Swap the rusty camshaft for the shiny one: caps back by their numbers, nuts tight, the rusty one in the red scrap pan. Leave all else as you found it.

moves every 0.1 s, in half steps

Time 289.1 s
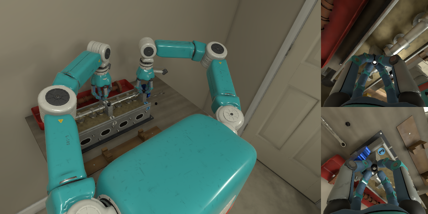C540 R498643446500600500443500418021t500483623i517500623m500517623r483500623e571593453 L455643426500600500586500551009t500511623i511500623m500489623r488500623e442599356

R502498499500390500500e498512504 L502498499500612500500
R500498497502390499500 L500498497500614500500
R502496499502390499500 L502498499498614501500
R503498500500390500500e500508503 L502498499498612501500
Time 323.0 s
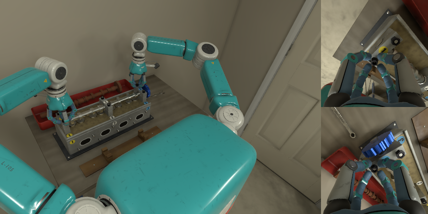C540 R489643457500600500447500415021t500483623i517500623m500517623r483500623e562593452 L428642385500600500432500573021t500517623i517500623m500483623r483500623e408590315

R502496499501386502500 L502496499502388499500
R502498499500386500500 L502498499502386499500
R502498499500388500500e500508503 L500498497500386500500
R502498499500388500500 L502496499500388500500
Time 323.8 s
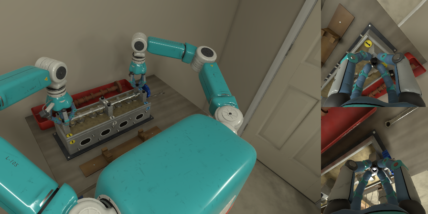C540 R489643457500600500582500442021t500483623i517500623m500517623r483500623e561598453 L428642385500600500423500436021t500517623i517500623m500483623r483500623e411583315

hold
hold
Rt500501500m500498500 Lm500501500
R502498499501502502500t500505500i496500500m500494500r505500500 Lt500495500i496500500m500506500r504500500
R502498499501504502500 L502498499501504502500
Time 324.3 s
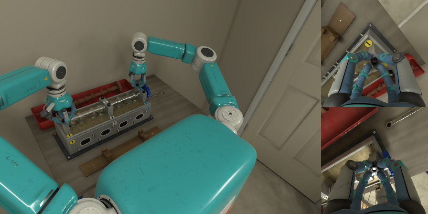C540 R489643457500600500582500443018t500484623i517500623m500516624r483500623e561599453 L428642385500600500424500435019t500517623i517500623m500484624r483500623e411583315

R502498499500506500500t500506499i496500500m500494499 L502498499501506502500t500495500i496500500m500506499r504500500
R500496497500510500500t500506500i495500500m500494499r505500500 L502496499500508500500t500495500i495500500m500506499r505500500
R500496497500524500500t500501500m500499499r505500500e500490497 L502496499500524500500t500501500i495500500m500501499r505500500
R502496499500546500500i495500500r506500500 L502498499500546500500i495500500r505500500
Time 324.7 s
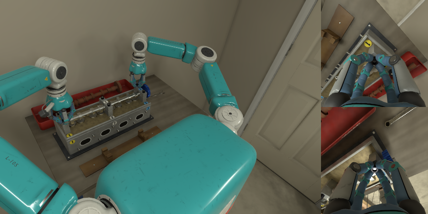C540 R489643457500600500576500435011t500488624i513500624m500512624r488500624e562598453 L428642385500600500418500443012t500513624i512500624m500488624r488500623e411583315

R502498499500574500500t500505497i496500498m500493497r505500497 L500498497500574500500t500497498i498500499m500504498r502500499
R502498499500598500500t500510495i491500495m500487494r510500494 L502498499500598500500t500492497i493500496m500509496r507500496
R502498499500610500500i490500494m500486494r510500493e499488496 L502498499500610500500t500488495i487500492m500515493r513500492
R502498499500614500500 L502498499500612500500t500488495i484500491m500517491r516500491
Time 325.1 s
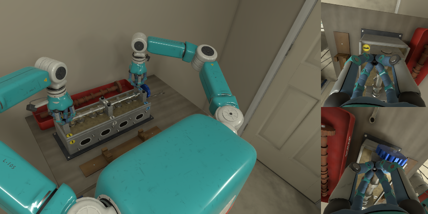C540 R489643457500600500520500402010t500489624i512500623m500512624r489500623e562596453 L428643385500600500400500506009t500512623i511500623m500489623r489500623e409587315

R502496499500614500500m500488494 L502498499498612501500i485500491r515500491
R502496499500612500500t500509495e499486496 L502498499498614501500t500489494
R502496499500612500500t500510495m500487493r510500494 L502498499500614500500r514500492
R502496499501612502500 L502498499500612500500
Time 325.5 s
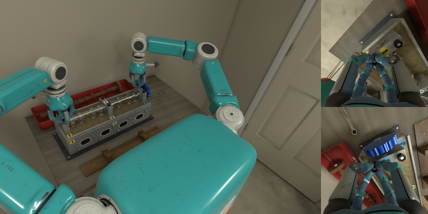C540 R489643457500600500441500419009t500489624i511500623m500511624r489500623e562593452 L428643385500600500438500578009t500511623i511500623m500489623r489500623e408591315

R502496499500612500500i490500494r511500494e500486494 L502498499500612500500
R502496499500614500500i489500494m500486493 L502496499500612500500e497508500
R500496497500614500500m500486492 L502498499500612500500i486500492
R502496499500612500500i489500494r512500494 L502498499500614500500
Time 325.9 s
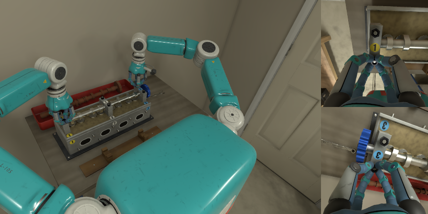C540 R489643457500600500400500490009t500489624i511500623m500511624r489500623e562591451 L428643385500600500516500599009t500511623i511500623m500489623r489500623e407594316

R500496497500612500500t500511495e499484493 L502498499500614500500
R500496497500612500500t500511494i488500493m500485492 L502498499500612500500
R502496499501612502500r513500493 L502498499500612500500
R500496497500612500500m500484491r514500492e499484493 L502498499500614500500
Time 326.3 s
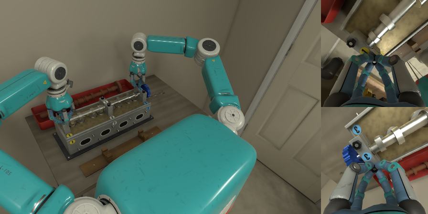C540 R489644457500600500426500567009t500489624i511500622m500511623r489500623e562588450 L428643385500600500584500554009t500511623i511500623m500489623r489500623e406598317

R500496497500614500500t500512493i487500492 L502498499500614500500
R500496497500614500500i487500493 L502498499500612500500
R500496497501612502500e501484492 L502498499500612500500
R502496499501612502500 L502498499498612501500
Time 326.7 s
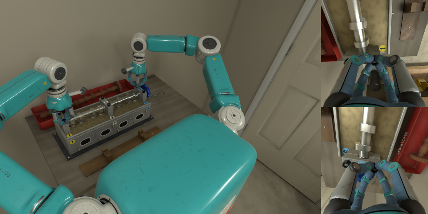C540 R489644457500600500500500600009t500489623i511500622m500511623r489500623e561584448 L428643385500600500597500474009t500511623i511500623m500489623r489500623e405601317

R502496499500612500500e497482490 L502498499500612500500i486499493r513499493
R500496497500612500500 L502498499500614500500
R500496497500612500500 L502498499500614500500
R502496499500606500500e495482488 L502498499500604500500e498506501
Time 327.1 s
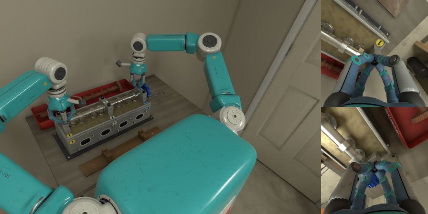C540 R489644457500600500574500567009t500489623i511500623m500511624r489500623e561581446 L428643385500600500545500411009t500511623i511500623m500489623r489500623e405604318

R502496499500568500500 L502498499500566500500
hold
hold
L502498499500500500500i487499492m500517490r513499492
Li487499492r513499492
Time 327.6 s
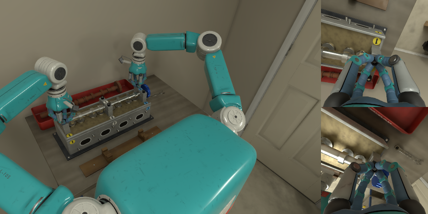C540 R489644457500600500590500543009t500489623i511500623m500511624r489500623e560579445 L428643385500600500518500402009t500511623i511500623m500489623r489500623e405604318

Rt500509496i490500495m500487494r510500495 Lt500491495i490499494m500513493r510499495
Rt500503498i496500498m500496498r504500498 L502498499500498500500t500497499i496500499m500504498r504500499
R500496497500496500500t500499500i501500500m500501500r499500500 L502498499501496502500t500501500i501500500m500499500r499500500
R500496497500494500500t500498500i502500500m500502500r498500500 L502498499501494502500t500502500i502500500m500498500r498500500
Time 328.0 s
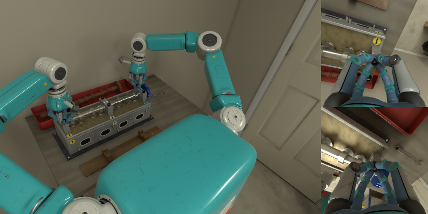C540 R489644457500600500590500544012t500488624i513500623m500513624r488500623e560579445 L428643385500600500519500402011t500513624i512500623m500488623r487500623e405604318

R500496497501492502500t500497500i503500500m500503500r497500500 L502498499500492500500t500503500i503500500m500497500r497500500
R502498499501476502500t500496500i504500500m500504500r496500500 L502498499500478500500t500504500i504500500m500496500r496500500
R502498499500456500500t500496500i505500500m500504499r496500500 L502496499500458500500t500504500i504500500m500496500r496500500
R503498500500428500500i503500500 L500496497500430500500
